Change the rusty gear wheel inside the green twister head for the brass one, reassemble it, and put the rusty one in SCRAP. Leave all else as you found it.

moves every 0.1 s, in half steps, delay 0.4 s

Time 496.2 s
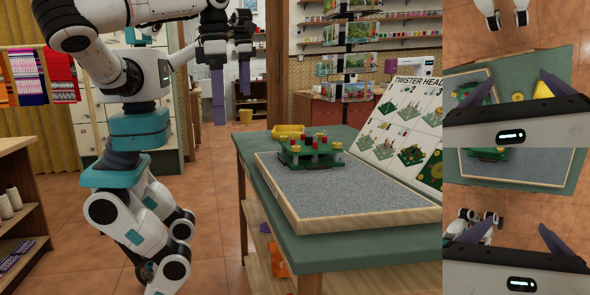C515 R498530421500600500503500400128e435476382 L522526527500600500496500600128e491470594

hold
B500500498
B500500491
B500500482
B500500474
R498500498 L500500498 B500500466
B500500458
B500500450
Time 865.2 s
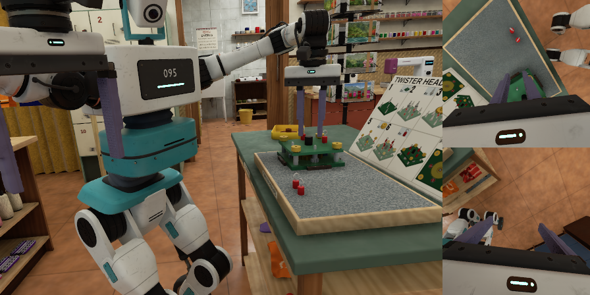C515 R449530339500600500443500418128e376477346 L555546428500600501407500538035e553480502

L492546489
L498524500
L500508502498502500500
hold
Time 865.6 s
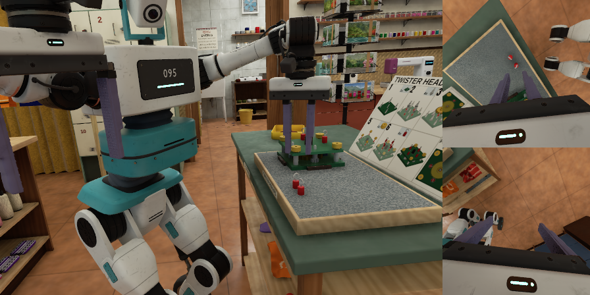C515 R449530339500600500443500418128e376477346 L543553411500600501407499538035e551482485

hold
hold
hold
L500514500
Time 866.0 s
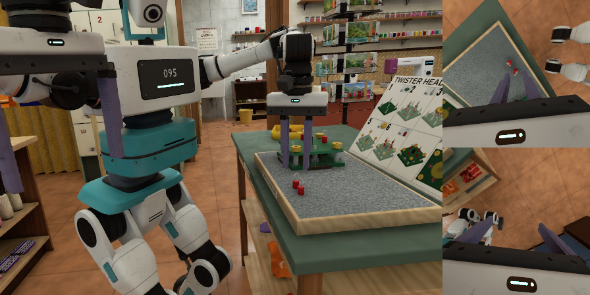C515 R449530339500600500443500418128e376477346 L542560410500600500408500538035e551485484

L500530500
L500544500
L500550500
L500544500
L500528500
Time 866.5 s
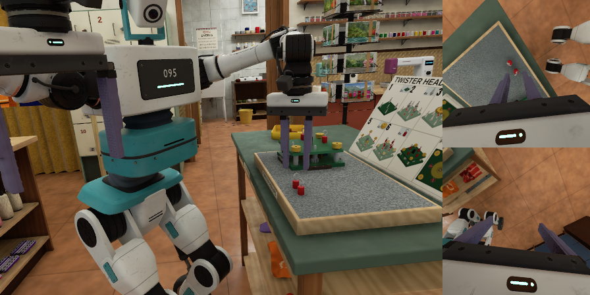C515 R449530339500600500443500418128e376477346 L542561410500600500408500538035e551486484

L500512500
L500504500
hold
L500500500500500500465
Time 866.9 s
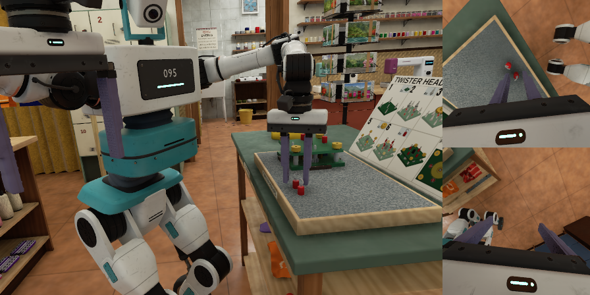C515 R449530339500600500443500418128e376477346 L542571410500600500408500538035e552491483

hold
hold
hold
hold
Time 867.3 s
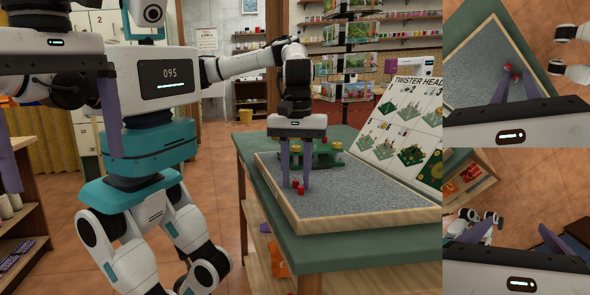C515 R449530339500600500443500418128e376477346 L542572410500600500408500538035e552491483

hold
hold
hold
hold
hold
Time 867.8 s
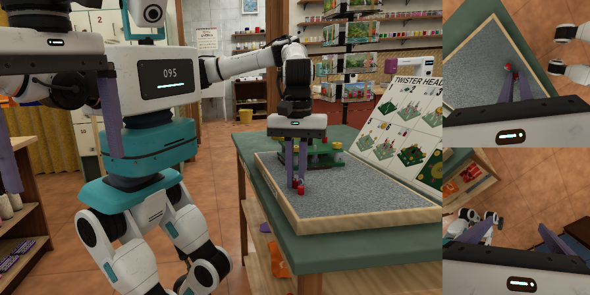C515 R449530339500600500443500418128e376477346 L542572410500600500408500538015e552491483

L500484500
L500464500
L500434500
L502412502e491454509
L503404519e493450523
L508414540e498458540
L514444569
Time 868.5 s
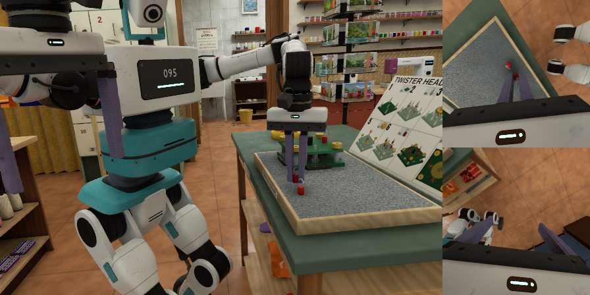C515 R449530339500600500443500418128e376477346 L542567410500600500408500538014e552490484

L517476591
L519494602
L521498604
L519500604
